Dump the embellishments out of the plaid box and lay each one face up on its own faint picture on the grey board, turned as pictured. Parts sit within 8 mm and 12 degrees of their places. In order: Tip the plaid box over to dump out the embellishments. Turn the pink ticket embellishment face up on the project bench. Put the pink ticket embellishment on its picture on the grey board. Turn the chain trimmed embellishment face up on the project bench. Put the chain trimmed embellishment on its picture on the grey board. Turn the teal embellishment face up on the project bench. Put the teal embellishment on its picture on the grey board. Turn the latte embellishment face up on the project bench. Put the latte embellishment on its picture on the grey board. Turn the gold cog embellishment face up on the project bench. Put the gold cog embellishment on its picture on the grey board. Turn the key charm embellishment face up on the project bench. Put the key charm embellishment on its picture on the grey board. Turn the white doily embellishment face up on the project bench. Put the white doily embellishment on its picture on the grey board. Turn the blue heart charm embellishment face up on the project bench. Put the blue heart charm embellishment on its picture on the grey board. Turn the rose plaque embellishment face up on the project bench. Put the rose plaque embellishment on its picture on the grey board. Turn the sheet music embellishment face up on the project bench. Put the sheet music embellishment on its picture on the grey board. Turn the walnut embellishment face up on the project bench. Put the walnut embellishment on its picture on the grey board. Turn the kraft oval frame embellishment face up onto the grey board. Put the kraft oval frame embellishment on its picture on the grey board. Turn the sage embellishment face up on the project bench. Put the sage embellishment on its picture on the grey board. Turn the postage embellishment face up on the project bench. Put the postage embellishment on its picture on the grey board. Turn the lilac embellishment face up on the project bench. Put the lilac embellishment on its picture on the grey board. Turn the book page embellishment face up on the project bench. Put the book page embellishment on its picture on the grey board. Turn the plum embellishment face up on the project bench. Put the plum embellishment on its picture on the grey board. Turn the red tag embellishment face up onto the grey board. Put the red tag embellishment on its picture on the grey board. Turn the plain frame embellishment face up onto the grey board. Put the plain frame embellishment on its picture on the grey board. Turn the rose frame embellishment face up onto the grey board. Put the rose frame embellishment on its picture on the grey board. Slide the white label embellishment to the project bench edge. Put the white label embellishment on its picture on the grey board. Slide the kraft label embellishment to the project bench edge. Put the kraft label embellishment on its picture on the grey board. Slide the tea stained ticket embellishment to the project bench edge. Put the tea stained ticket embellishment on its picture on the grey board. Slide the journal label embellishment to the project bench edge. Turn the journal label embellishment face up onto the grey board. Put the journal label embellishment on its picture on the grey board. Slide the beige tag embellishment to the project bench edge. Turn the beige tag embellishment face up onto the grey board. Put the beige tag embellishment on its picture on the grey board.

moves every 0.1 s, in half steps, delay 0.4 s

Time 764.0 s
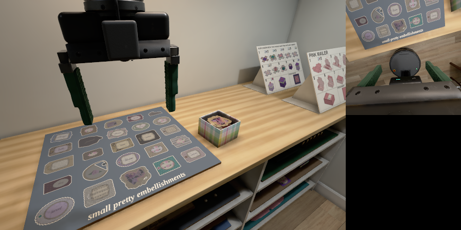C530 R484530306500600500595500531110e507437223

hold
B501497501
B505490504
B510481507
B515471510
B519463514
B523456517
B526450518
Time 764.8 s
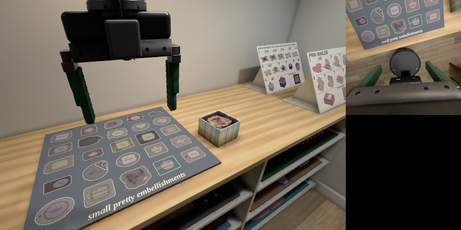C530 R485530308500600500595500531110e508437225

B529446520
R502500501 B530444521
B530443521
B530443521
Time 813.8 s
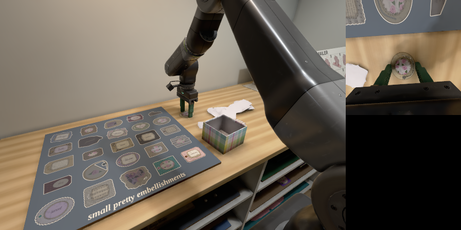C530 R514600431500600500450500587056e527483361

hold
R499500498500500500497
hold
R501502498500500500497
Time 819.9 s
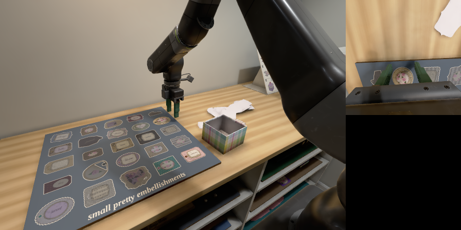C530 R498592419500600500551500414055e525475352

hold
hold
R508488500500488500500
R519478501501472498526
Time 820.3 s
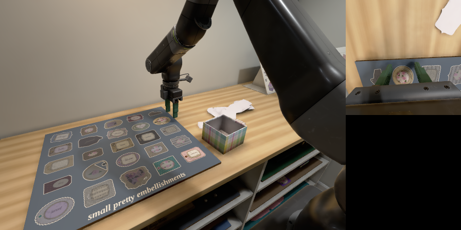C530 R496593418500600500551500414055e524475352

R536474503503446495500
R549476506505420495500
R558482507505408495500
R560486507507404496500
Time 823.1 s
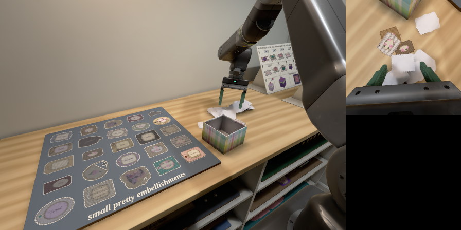C530 R565589428486595472404494529081e565478370

hold
R497496497
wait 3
R499514496
R498528494502500499500
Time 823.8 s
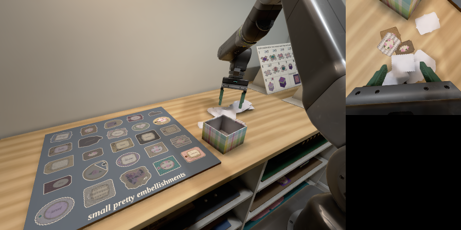C530 R565588428486595471404494529081e564478370

R498534492
R497532495
R497526497
R499514496
hold
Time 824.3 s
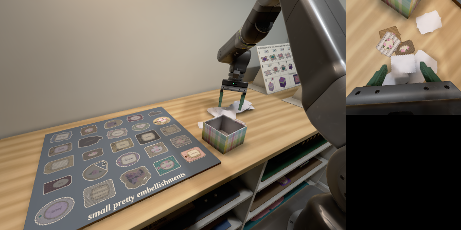C530 R565592428486595472404494529081e564480371

hold
hold
hold
hold
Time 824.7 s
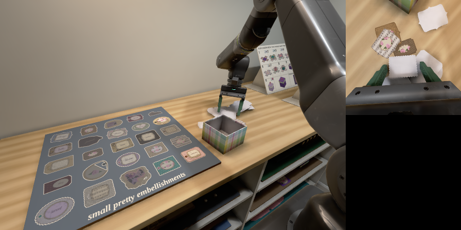C530 R564598427486595472404494529081e564482373

hold
R499498498502500499497
hold
R499498498500500500500
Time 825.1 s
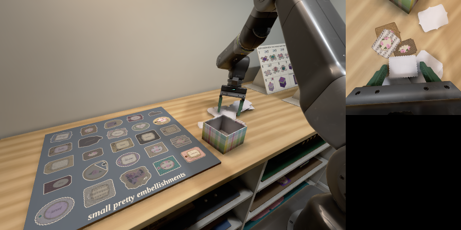C530 R564598427486595472404494529081e564482373

R499498498500500500497
hold
R499498498500500500497
hold
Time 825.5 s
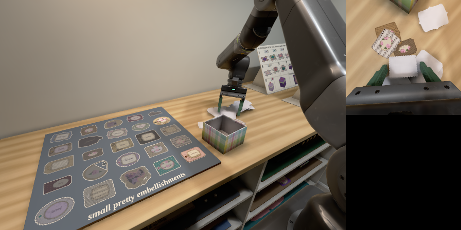C530 R564597427486595473404494529078e564482372

R499498498500500500497
hold
hold
R499498496
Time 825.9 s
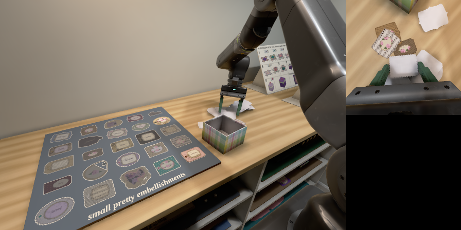C530 R564597427486595472404494529072e564482373

R491494490
R483488484
R483476484
R488468487
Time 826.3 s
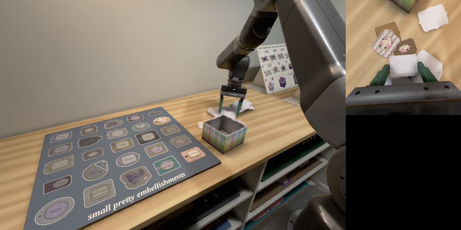C530 R564597427486595472404494529072e564482373

R494476491
hold
R499498498
hold
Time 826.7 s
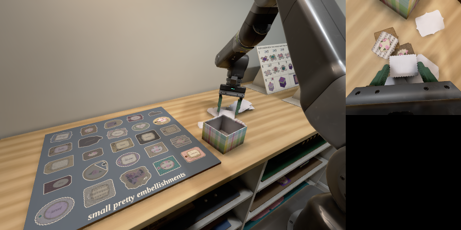C530 R562594425486595472404494529072e562478369

R499494498
R499482498
R496464499506502498500
R483444505519506493500
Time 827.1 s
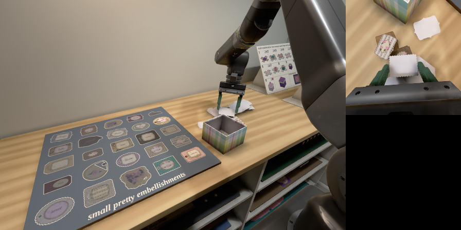C530 R561592424486595472404494529072e562477369

R469436508534512487500
R462452512545516482500
R459474515552518476500
R455490516553518473500
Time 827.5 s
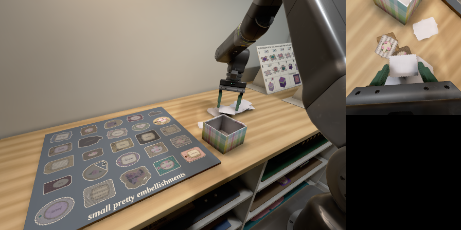C530 R561587425487596476405494530072e561471363

R455496516553518473500
R457498516547516475500
R460498515541512477500
R462502514541512477500
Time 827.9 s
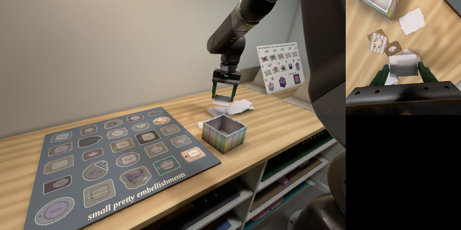C530 R552578428502599511409497540072e553460349

R462502514541514475500
R460500515542514472500
R459498517546514469500
R455500518547516467500
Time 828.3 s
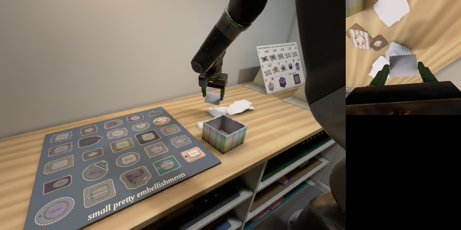C530 R544578431520590539413498548072e546460346

R454510521548516464500
R455526518545514465500
R468550513532510473500
R483564507519506485500
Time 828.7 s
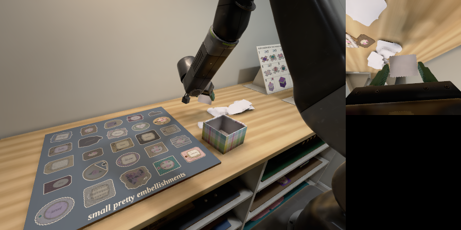C530 R535578435543566561418500557072e535467350

R494550500509502494500
R498528492503500497516
R498512494
hold
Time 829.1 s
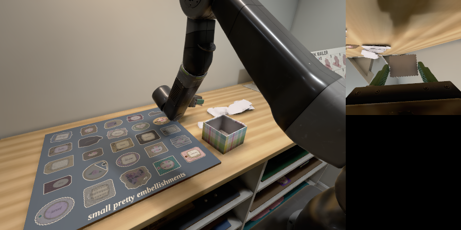C530 R525587439563531572425500566072e515493361

hold
R502496499497500503500
R501490498489502511500
R501484498477504521497
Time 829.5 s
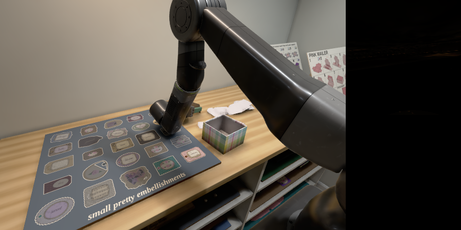C530 R524593438564527572425500566088e513497362

R501486496465510532500
R498492494459518540500
R496500493460528544500
R496504493464538545500
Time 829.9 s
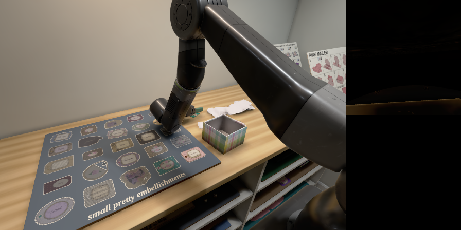C530 R524592438563532571425500566088e515494361

R496506493471550545497
R494506491477562545500
R495508491483570544497
R498506492490576540500
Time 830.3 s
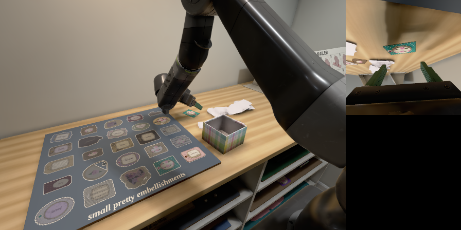C530 R523591437555571544438500578085e521483357

R498506494496580538497
R497506495502580537500
R498504494507580535497
R498504494513576534500
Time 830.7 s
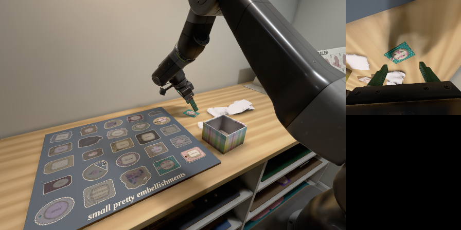C530 R522592436539592508482499598079e526485362

R498502494514562527497
R499502496511544518500
R499500498506522509497
hold
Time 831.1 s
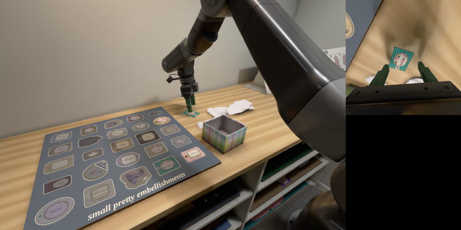C530 R521594436512599495543499590073e534482364

R499498498500500500497
hold
R499498498500500500497
hold
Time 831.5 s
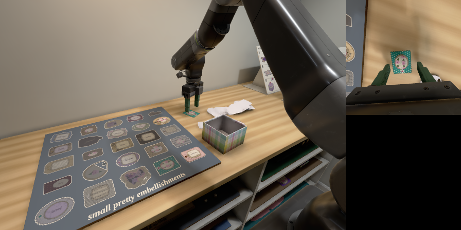C530 R521594435500600500566500575067e537479363

R499502498500500500497
R495512497
R493518496500500500497
R495518495
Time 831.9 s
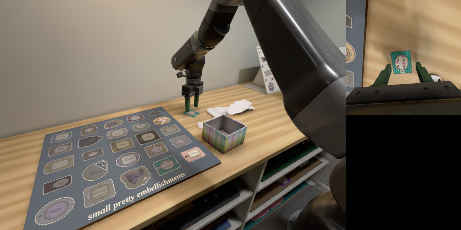C530 R521594435500600500566500575061e537479363

R499516496500500500497
R499512498
R499506498500500500497
hold
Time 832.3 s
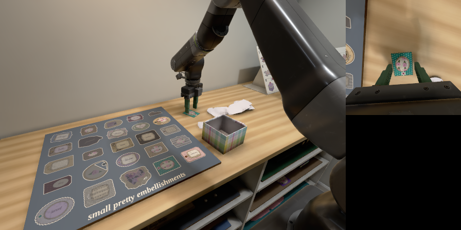C530 R520597435500600500566500575055e535481364

R501498498500500500497
hold
R500498500502500499497
hold
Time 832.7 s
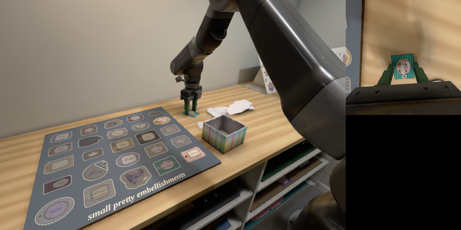C530 R520600434500600499566501575049e535482365

R499498498500500500497
hold
R501500498500500500497
hold
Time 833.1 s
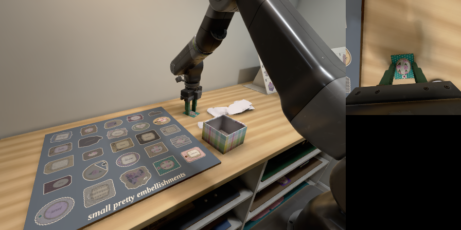C530 R520600435500600500566500575043e535482365

R501498498500500500497
hold
R500498500500500500497
hold
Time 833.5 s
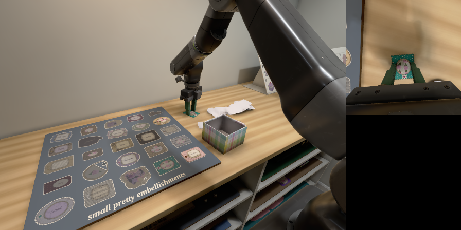C530 R520600435500600500566500575037e535482365

R501498498
R501488498
R499478498
R499474498
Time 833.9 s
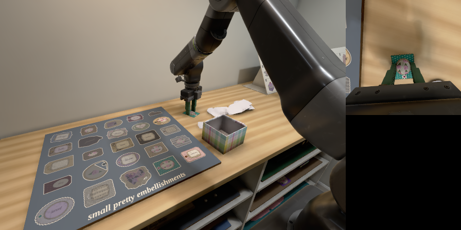C530 R520600435500600500566500575035e535482365

R501476498
R501484498
hold
hold
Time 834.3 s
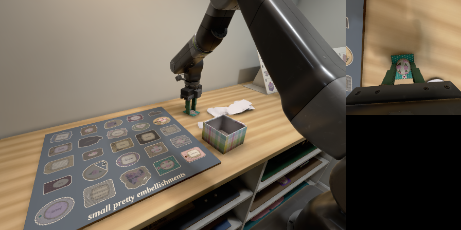C530 R520598435500600500566500575035e535481364

hold
hold
hold
R502498499
hold
